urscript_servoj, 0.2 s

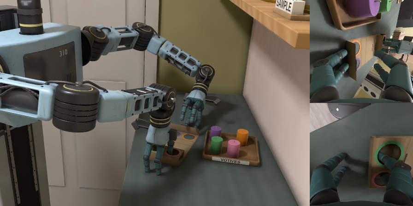R joints 86 -8 -101 75 89 -77 -10, 394 130 15, 0 2 -100, -8 100 2, 70, tips 19 -43 131, 19 43 131, -19 43 131, -19 -43 131. L joints 56 88 -81 86 -34 74 -109, 392 376 43, 5 -79 -61, 5 -61 79, 61, tips 19 38 131, 19 -39 131, -19 -39 131, -19 39 131. Torso joints 655. Base. Camera 785 -687 593, -41 82 -39, 89 46 3
servoj([1.4957, -0.1449, -1.7715, 1.3147, 1.5492, -1.3475, -0.1790]) # right
rq_move(95) # right
set_thumb([0.019, -0.043, 0.131]) # right
set_index([0.019, 0.043, 0.131]) # right
set_middle([-0.019, 0.043, 0.131]) # right
set_ring([-0.019, -0.043, 0.131]) # right
servoj([0.9824, 1.5339, -1.4117, 1.4980, -0.5972, 1.2907, -1.8952]) # left
rq_move(116) # left
set_thumb([0.019, 0.038, 0.131]) # left
set_index([0.019, -0.039, 0.131]) # left
set_middle([-0.019, -0.039, 0.131]) # left
set_ring([-0.019, 0.039, 0.131]) # left
set_torso([0.655])
set_base([0.000, 0.000, 0.0000])

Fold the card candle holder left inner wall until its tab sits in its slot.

servoj([1.4820, -0.1462, -1.7840, 1.3062, 1.5416, -1.3354, -0.1823]) # right
rq_move(104) # right
set_thumb([0.019, -0.042, 0.131]) # right
set_index([0.019, 0.040, 0.132]) # right
set_middle([-0.019, 0.041, 0.131]) # right
set_ring([-0.019, -0.042, 0.131]) # right
servoj([0.9757, 1.5242, -1.4145, 1.5064, -0.5895, 1.2737, -1.8955]) # left
rq_move(118) # left
set_index([0.019, -0.038, 0.131]) # left
set_ring([-0.019, 0.039, 0.132]) # left
set_base([0.000, 0.000, -0.0002])
